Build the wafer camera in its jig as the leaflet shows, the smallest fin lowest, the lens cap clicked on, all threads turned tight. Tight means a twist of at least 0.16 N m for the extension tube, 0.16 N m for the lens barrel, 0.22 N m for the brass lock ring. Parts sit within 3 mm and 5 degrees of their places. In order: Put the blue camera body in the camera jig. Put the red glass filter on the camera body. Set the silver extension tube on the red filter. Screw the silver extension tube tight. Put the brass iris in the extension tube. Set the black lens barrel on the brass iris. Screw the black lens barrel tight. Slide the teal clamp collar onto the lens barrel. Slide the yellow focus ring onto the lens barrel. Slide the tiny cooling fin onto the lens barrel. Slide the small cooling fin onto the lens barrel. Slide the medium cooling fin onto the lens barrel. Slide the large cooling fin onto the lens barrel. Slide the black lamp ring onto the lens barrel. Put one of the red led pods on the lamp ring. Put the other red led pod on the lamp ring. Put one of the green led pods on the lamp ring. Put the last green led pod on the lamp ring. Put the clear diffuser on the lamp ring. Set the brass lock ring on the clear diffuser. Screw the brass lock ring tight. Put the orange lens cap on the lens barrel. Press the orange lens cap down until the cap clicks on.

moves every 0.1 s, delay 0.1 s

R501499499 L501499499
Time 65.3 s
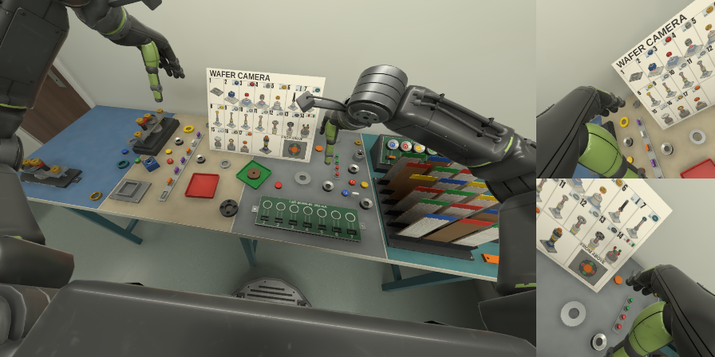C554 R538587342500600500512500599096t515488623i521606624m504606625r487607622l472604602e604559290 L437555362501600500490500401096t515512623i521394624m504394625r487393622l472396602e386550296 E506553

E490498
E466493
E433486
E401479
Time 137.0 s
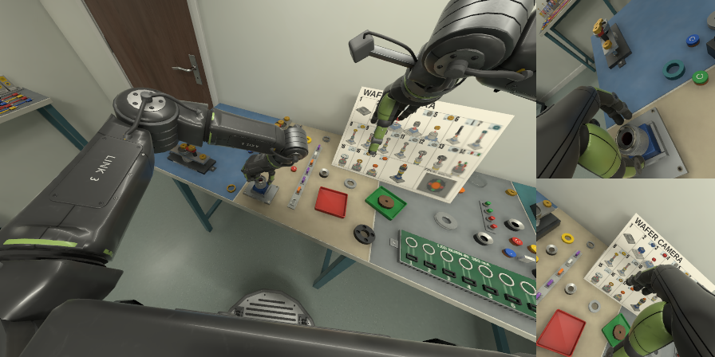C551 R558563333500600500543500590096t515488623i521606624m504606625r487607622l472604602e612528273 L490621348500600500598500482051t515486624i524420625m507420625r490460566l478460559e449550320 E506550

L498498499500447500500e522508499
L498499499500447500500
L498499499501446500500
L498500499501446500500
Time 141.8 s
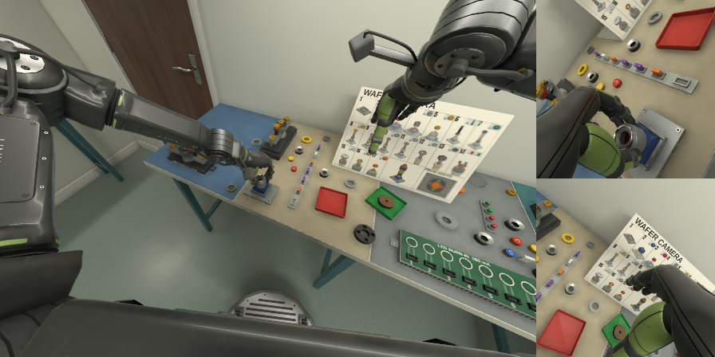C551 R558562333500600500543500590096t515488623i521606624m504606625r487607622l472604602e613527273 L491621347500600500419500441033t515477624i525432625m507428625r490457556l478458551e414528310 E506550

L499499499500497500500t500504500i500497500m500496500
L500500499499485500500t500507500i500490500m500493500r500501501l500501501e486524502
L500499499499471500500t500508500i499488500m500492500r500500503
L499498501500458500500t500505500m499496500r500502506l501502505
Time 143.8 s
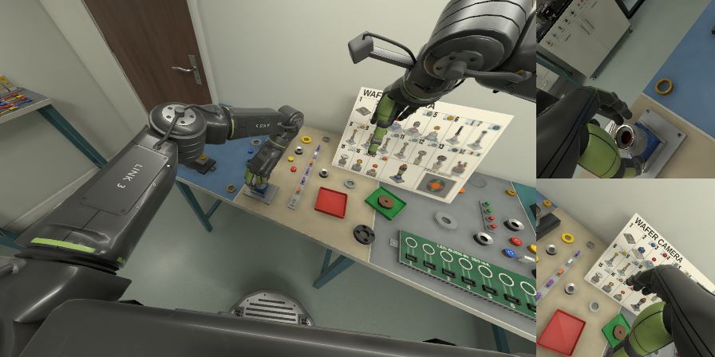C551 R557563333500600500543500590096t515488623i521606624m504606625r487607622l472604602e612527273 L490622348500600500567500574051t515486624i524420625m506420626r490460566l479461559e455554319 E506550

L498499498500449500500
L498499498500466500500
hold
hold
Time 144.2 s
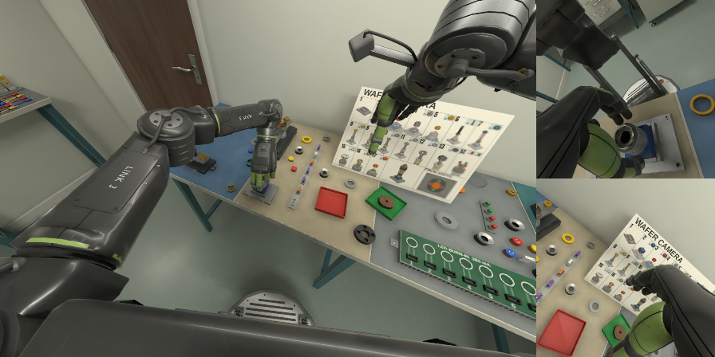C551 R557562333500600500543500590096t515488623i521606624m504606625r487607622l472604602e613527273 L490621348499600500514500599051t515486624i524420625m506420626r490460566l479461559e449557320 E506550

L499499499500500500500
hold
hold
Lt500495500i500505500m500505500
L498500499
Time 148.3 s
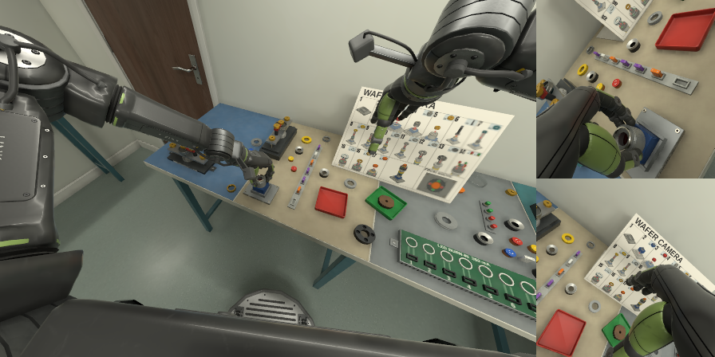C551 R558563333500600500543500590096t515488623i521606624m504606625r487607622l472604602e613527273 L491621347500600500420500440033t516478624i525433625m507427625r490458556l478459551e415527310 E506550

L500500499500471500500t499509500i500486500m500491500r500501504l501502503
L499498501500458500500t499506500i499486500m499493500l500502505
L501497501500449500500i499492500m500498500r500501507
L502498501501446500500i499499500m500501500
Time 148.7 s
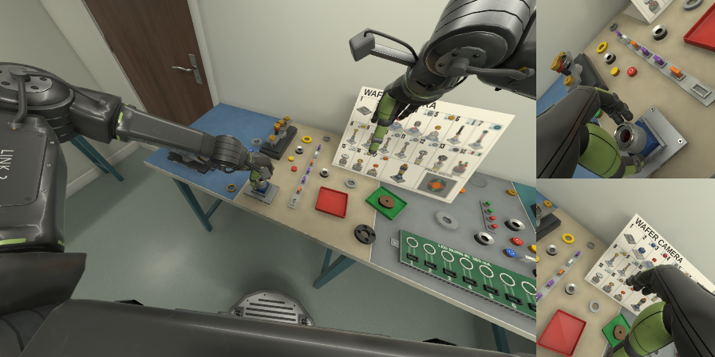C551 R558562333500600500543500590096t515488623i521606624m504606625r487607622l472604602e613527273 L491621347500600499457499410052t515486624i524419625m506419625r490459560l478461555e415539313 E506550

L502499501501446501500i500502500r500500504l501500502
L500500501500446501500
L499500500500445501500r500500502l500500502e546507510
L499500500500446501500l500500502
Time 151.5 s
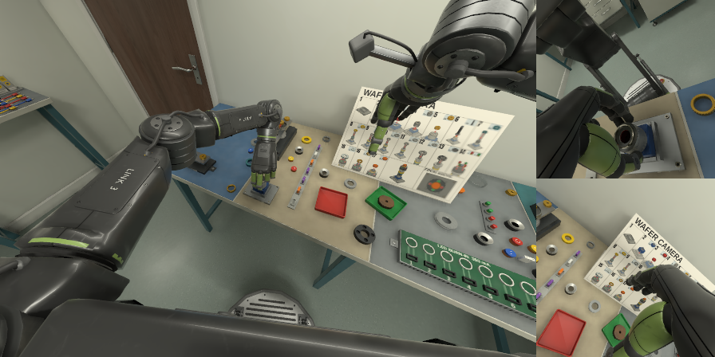C551 R558563333500600500543500590096t515488623i521606624m504606625r487607622l472604602e613527273 L490622348499600500514501599037t515480624i524428625m507427626r490460566l478461560e448559320 E506550

L498499500501502500500t500501500i500501500m500501500
L499499499501515500500t501489498i499505499m499508498r500500499l501500499
L499499499500530500500t502478494i498511497m499513496r500500497l501500497
L500499500500543499500t502474492i498513496m499514495
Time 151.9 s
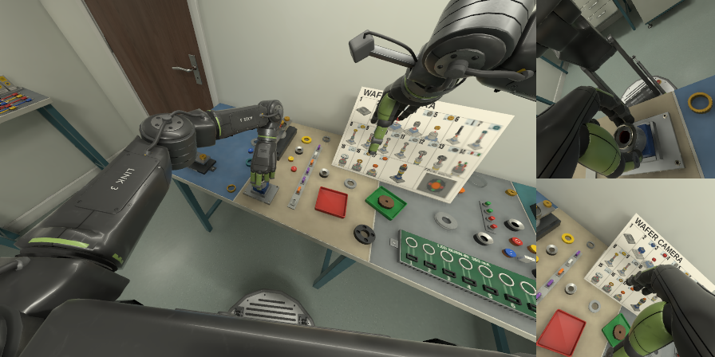C551 R558563333500600500543500590096t515488623i521606624m504606625r487607622l472604602e613527273 L490622348499600500523500597034t515478624i524430625m506427626r490460566l479461559e450559320 E506550

L500499500500550500500t501474492i499513496m500515495r500500497l501500497e515487498
L500499500500553500500t501474492i499514497r500500497l500500498
L500498500500553500500t501471490i498515496m500517494r500500497l500500498
L500499500500553500500i498514496r500500497l500500498
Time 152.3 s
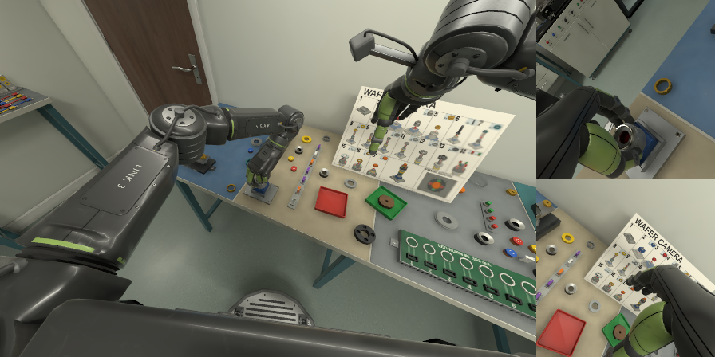C551 R557562333500600500543500590096t515488623i521606624m504606625r487607622l472604602e612527273 L490622349500600500586500550031t516476624i524432625m506429625r490460562l479461556e454552319 E506550

L500499499500553500500r500500497l500499498
L500499499500553500500t500470490l500499498
L500499499500553500500r500499498l500499498
L500499499500553500500
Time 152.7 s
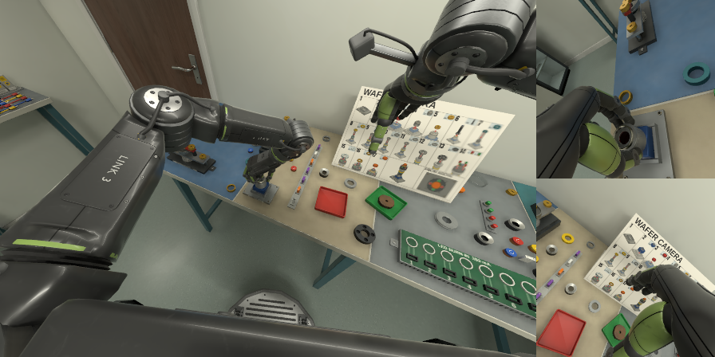C551 R557562333500600500543500590096t515488623i521606624m504606625r487607622l472604602e612527273 L491622349500600501596500473030t516476624i524433625m505429625r491460558l479460553e448544319 E506550

L499499498499553500500e468489499
L499499498500552500500r499499499l500499499e461494498
L499500498500551499500
L499500498500540499500
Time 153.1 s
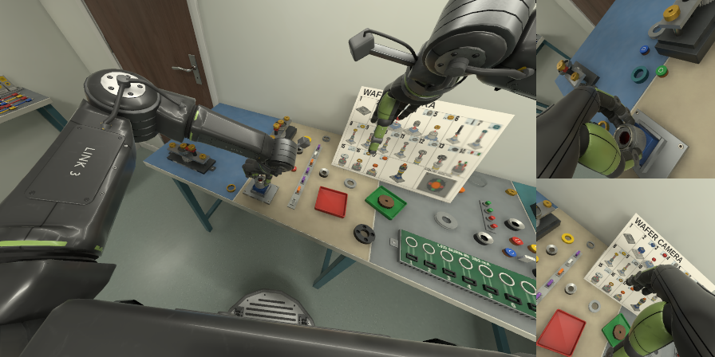C551 R557562333500600500543500590096t515488623i521606624m504606625r487607622l472604602e612527274 L491622348500600500548500412030t516476624i524433625m505429625r490459557l478459552e433540318 E506550

L498500498500529500500t500470489r500499499
L499500499500524500500
L498500499500522500500
L498500499500522499500
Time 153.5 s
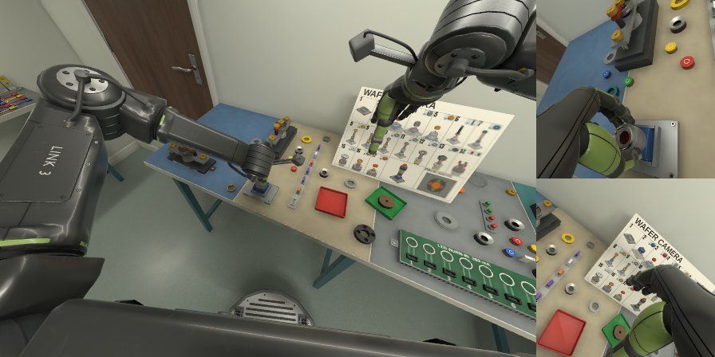C551 R558562333500600500543500590096t515488623i521606624m504606625r487607622l472604602e612527273 L492622348500600500504500400030t516476624i524433625m505429625r490458556l478458551e424538316 E506550

L498499500500522499500
L498499500500522499500
L498499500500521500500
L498500500500513500500
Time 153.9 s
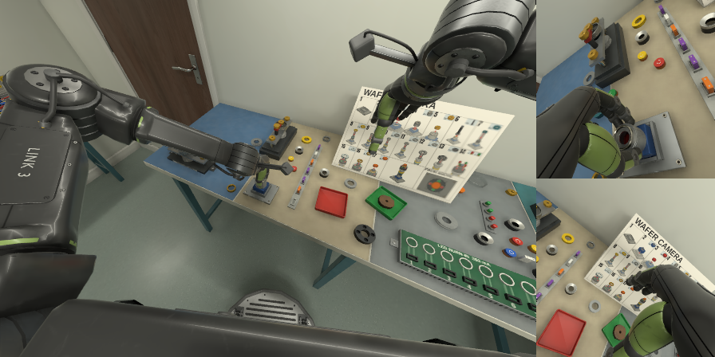C551 R558562333500600500543500590096t515488623i521606624m504606625r487607622l472604602e613527273 L492622348500600500471500404030t517476624i524432625m505429625r490458556l478458551e416537314 E506550

Lt498470489r500499499
L499499500
Lt496470490m501515495
Lt497477493i499510497m501512496
Lt499492498i499503499m500504499
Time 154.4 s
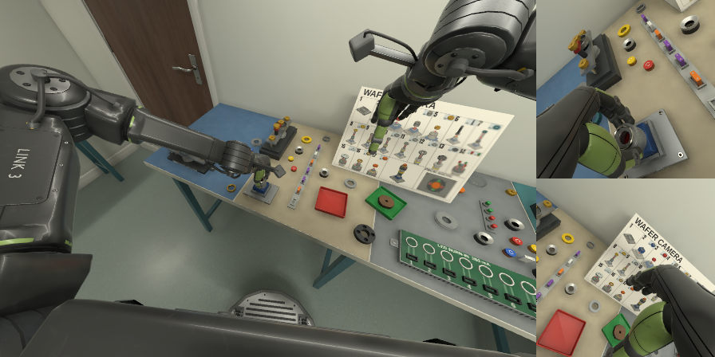C551 R558562333500600500543500590096t515488623i521606624m504606625r487607622l472604602e613527274 L491622348500600500464500407030t518476624i524432625m505429625r490457556l478458551e415537313 E506550

Lt500501500i500499500m499499500
Lt500503500i500497500m499497500
Lt500504500i500495500m500495500
Lt498510500i500489500m501490500r500502504l500502504
Lt497509500i500491500m501494500r500501503l500501503
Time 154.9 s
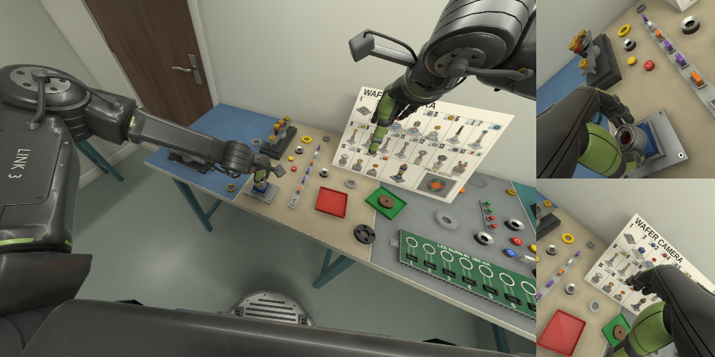C551 R558562333500600500543500590096t515488623i521606624m504606625r487607622l472604602e613527273 L491622348500600500464500407039t518480624i524427625m505425625r490457556l478458551e415537313 E506550

Lt497505500i500495500m501497500r500502507l501502506
Lt498500500r500501504
Ll501501504
Lr500500502
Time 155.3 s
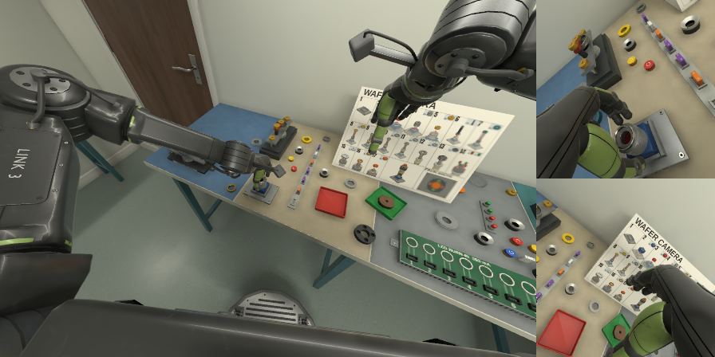C551 R558562333500600500543500590096t515488623i521606624m504606625r487607622l472604602e613527273 L491622348500600500464500407051t515487624i524420625m506420625r490460563l479461558e415537313 E506550

Lr500500502l500500502
Lr500500502
Lr500500502
hold
L500495499
L499490499
L498483500
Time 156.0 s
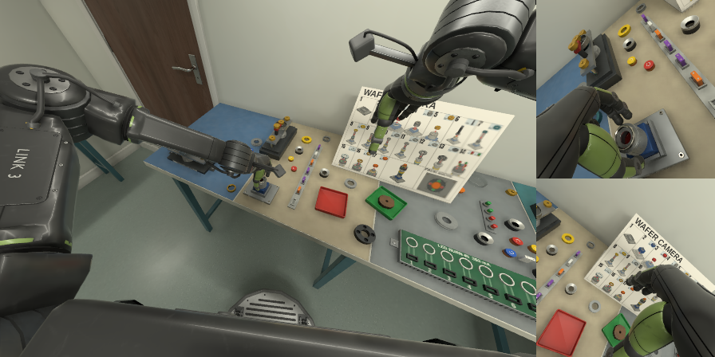C551 R558562333500600500543500590096t515488623i521606624m504606625r487607622l472604602e613527273 L492621348500600500464500407051t515486624i524420625m506420625r490460566l479461560e415537313 E506550

L496479500
L494475501
L492475502e492483491
L494484501e495488494
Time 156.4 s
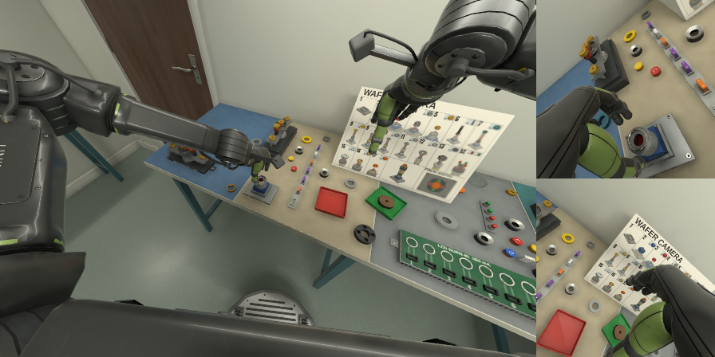C551 R558562333500600500543500590096t515488623i521606624m504606625r487607622l472604602e613527273 L490612348500600500464500407051t515486624i524420625m506420625r490460566l479461560e412530310 E506550

hold
hold
hold
hold
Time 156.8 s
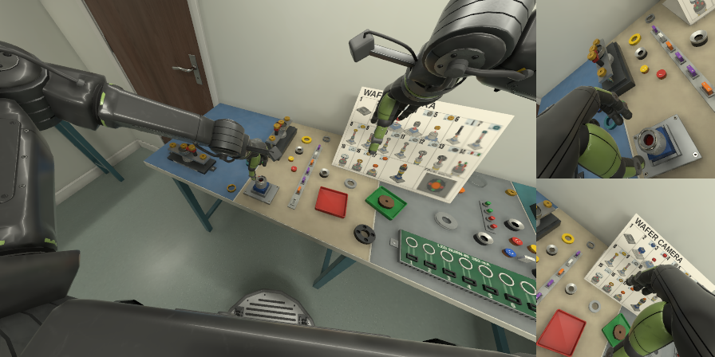C551 R558562333500600500543500590096t515488623i521606624m504606625r487607622l472604602e613527273 L489610349500600500464500407051t515486624i524420625m506420625r490460566l479461560e412529309 E506550

L491495500500494500500
L481490500500487500500
L470484500500478500500
L461480501500471500500
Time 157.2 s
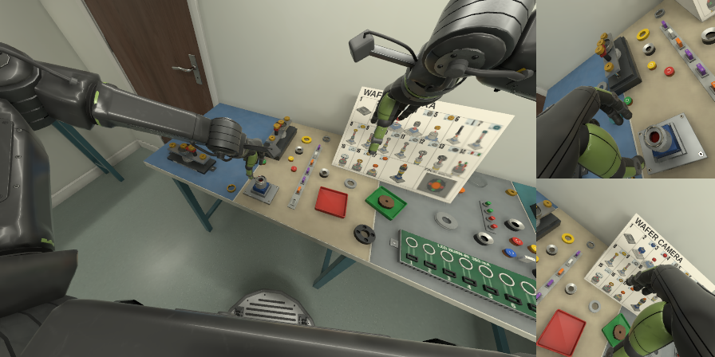C551 R558562333500600500543500590096t515488623i521606624m504606625r487607622l472604602e613527273 L483607349500600500477500403051t515486624i524420625m506420625r490460566l479461560e408527307 E506550

L456479501500467500500e486487486
L455478502500466500500e488486486
L459480501500470501500
L467484501500476501500
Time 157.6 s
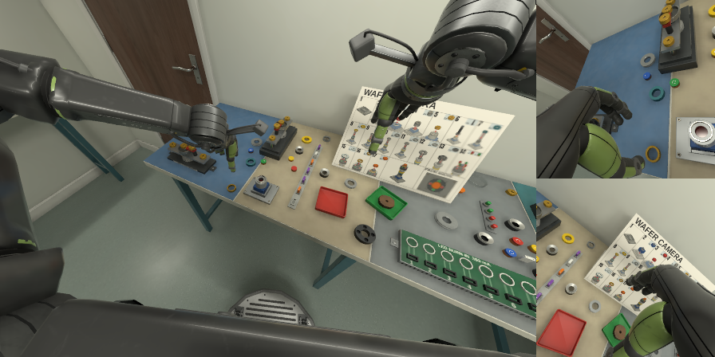C551 R558562333500600500543500590096t515488623i521606624m504606625r487607622l472604602e613527273 L465598350501600500524500403051t515486624i524420625m506420625r490460566l479461560e402522301 E506550

L481490500500485501500
hold
hold
hold
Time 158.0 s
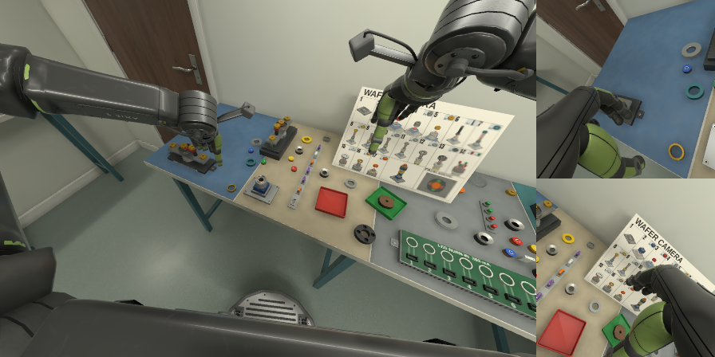C551 R558562333500600500543500590096t515488623i521606624m504606625r487607622l472604602e613527273 L458595350500600501541500409051t515486624i524420625m506420625r490460566l479461560e401521300 E506550

hold
hold
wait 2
L501499499
hold
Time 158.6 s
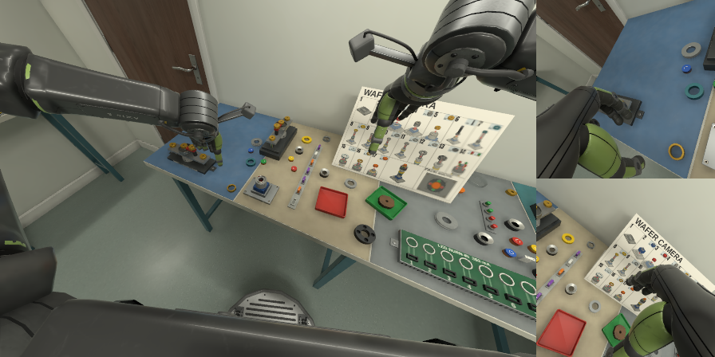C551 R558562333500600500543500590096t515488623i521606624m504606625r487607622l472604602e613527273 L458595350500600500541500409051t515486624i524420625m506420625r490460566l479461560e401521300 E506550

hold
hold
B501498498
B503494492
B505488482
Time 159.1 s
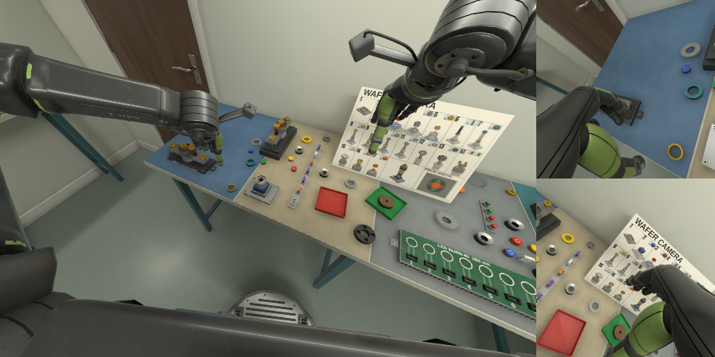C551 R558562333500600500543500590096t515488623i521606624m504606625r487607622l472604602e614527273 L459595350500600501541500409051t515486624i524420625m506420625r490460566l479461560e403521301 E506550

B508482472
B511476464
B513471456
B515465448
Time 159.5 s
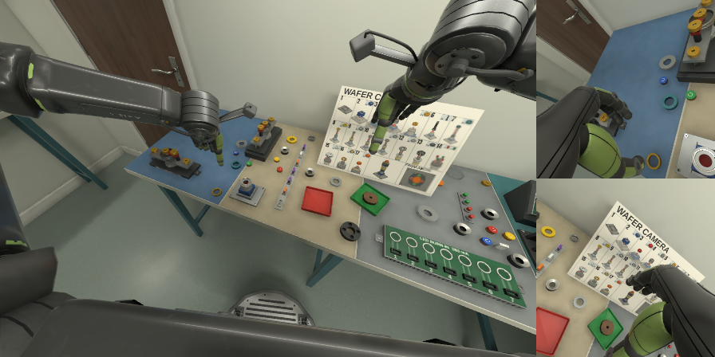C551 R558562333500600500543500590096t515488623i521606624m504606625r487607622l472604602e617528272 L459595351500600500541500409051t515486624i524420625m506420625r490460566l479461560e406521303 E506550

B516460440
L500498498500500500500 B518456434
B519453429
B520450425
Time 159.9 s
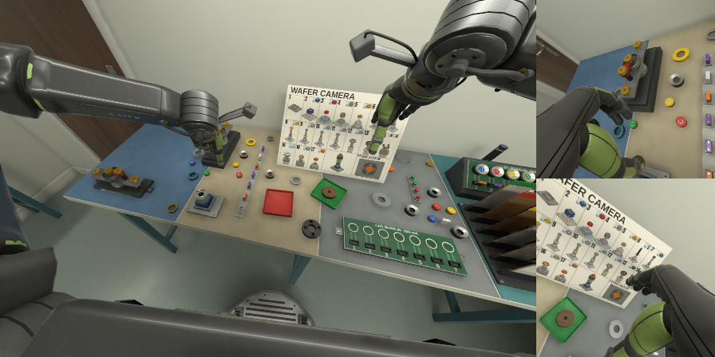C551 R558562333500600500543500590096t515488623i521606624m504606625r487607622l472604602e618527271 L459595350500600500541500409051t515486624i524420625m506420625r490460566l479461560e407521303 E506550

B520448423
L501499498 B521447420
B521446419
B521446419
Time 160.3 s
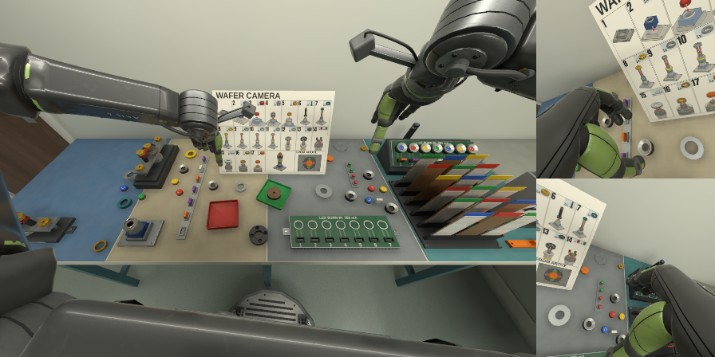C551 R558562333500600500543500590096t515488623i521606624m504606625r487607622l472604602e613527273 L459595350500600500541500409051t515486624i524420625m506420625r490460566l479461560e401521299 E506550

B521446420
B521448422
B520451426
B519453430
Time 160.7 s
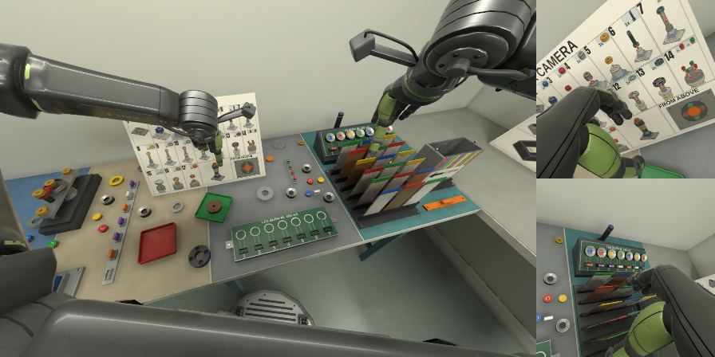C551 R557562332500600500543500590096t515488623i521606624m504606625r487607622l472604602e616527270 L458595350500600500541500409051t515486624i524420625m506420625r490460566l479461560e405521303 E506550

B517457435
B516462442
B514466449
B513471457
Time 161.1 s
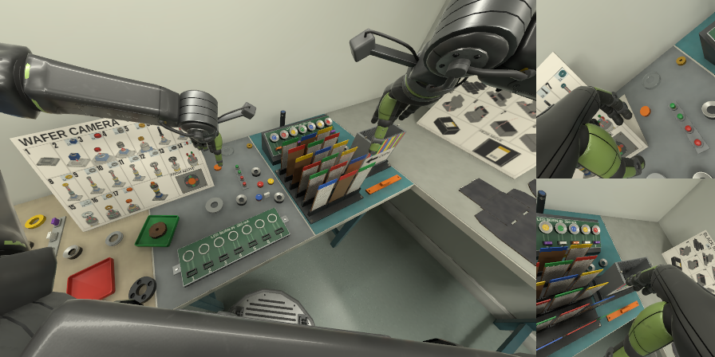C551 R557562332499600500543500590096t515488623i521606624m504606625r487607622l472604602e612527273 L458595350500600500541500409051t515486624i524420625m506420625r490460566l479461560e400521299 E506550

B510477465
B508483474
B505489483
B502495492
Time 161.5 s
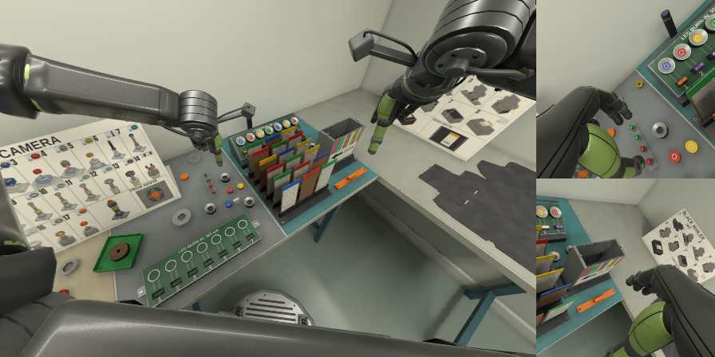C551 R557562333499600500543500590096t515488623i521606624m504606625r487607622l472604602e612527273 L458595350500600500541500409051t515486624i524420625m506420625r490460566l479461560e401521300 E506550

hold
hold
hold
hold
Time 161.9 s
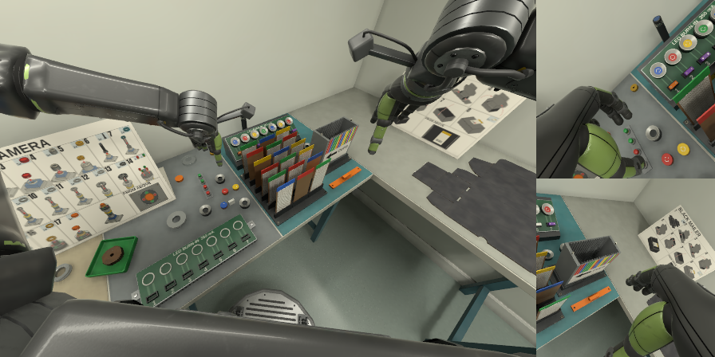C551 R557562333500600500543500590096t515488623i521606624m504606625r487607622l472604602e613527274 L458595350500600500541500409051t515486624i524420625m506420625r490460566l479461560e401521300 E506550

hold
hold
hold
hold
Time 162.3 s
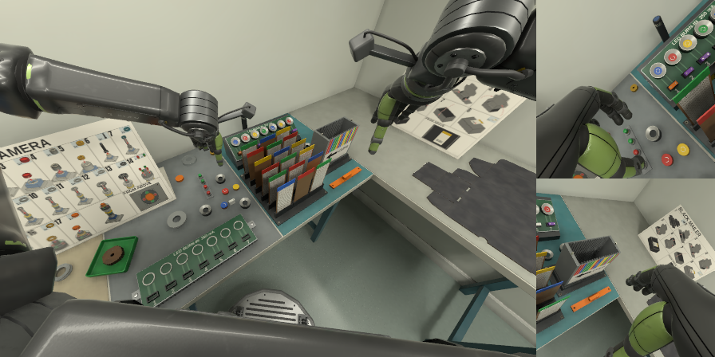C551 R558562333500600500543500590096t515488623i521606624m504606625r487607622l472604602e613527273 L458595350500600500541500409051t515486624i524420625m506420625r490460566l479461560e401521300 E506550

L495504507500501500500t500496500i500503500m500504500
L491510517500502500500t500497500i500501500m500502500
L487517529501503500500t500492499i499504500m500504499r500500499l500500498e495520506
L483522537501504500500t500498500i500501500m500501500r499500500l501500500e494527508
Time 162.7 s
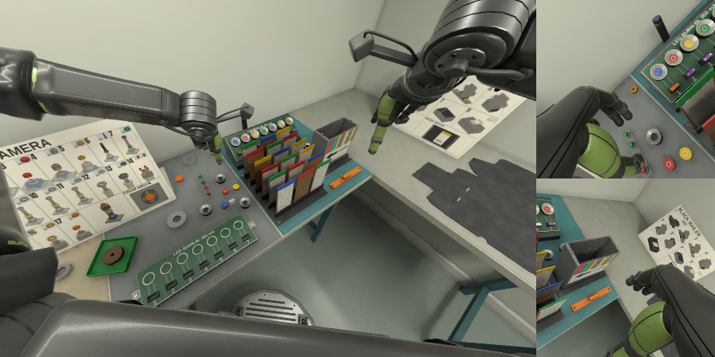C551 R558562333500600500543500590096t515488623i521606624m504606625r487607622l472604602e613528274 L456598356500600500539500408046t515484624i524422625m506423625r490460566l479461560e400525301 E506550

L480525542501504500500t500494499i500504500m500504499r500500499l500500499e497526509
L480525543501504500500t500499500i500501500m500501500r500500501l500500501
L480525543501505500500t500494500i500503500m500503500r500500499l500500499
L480525543502505500500t500503501i500500501m500500501r500500501l500500501
